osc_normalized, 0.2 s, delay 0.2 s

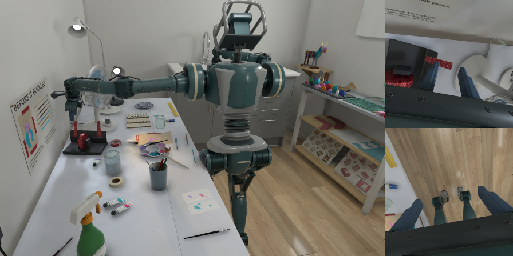R 478 -52 267, 0 0 -100, 0 -100 0, 110. L 240 821 168, 35 19 -92, 93 -15 32, 39. Base. Camera -1113 500 685, 88 -22 -42, -23 -97 3

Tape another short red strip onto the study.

[0.000, 0.000, 0.000, 0.000, 0.000, 0.000, -1.00, 0.023, -0.036, -0.137, -0.028, 0.000, 0.001, 0.29, 0.000, 0.000, 0.000]
